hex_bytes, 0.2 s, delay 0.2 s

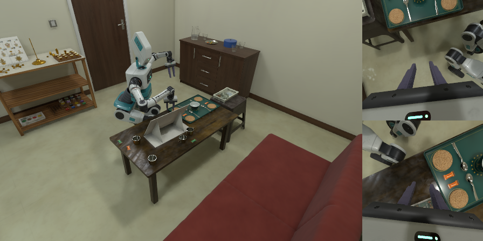R -87 1137 1738, -3 97 24, 98 -1 18, 48. L -86 1027 2300, 16 96 -21, -78 0 -62, 45. Base. Camera 1245, 1 59 81, 100 -2 0

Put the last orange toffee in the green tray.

6347116EF71B7D7BD1A07800800800800800800A69800800800
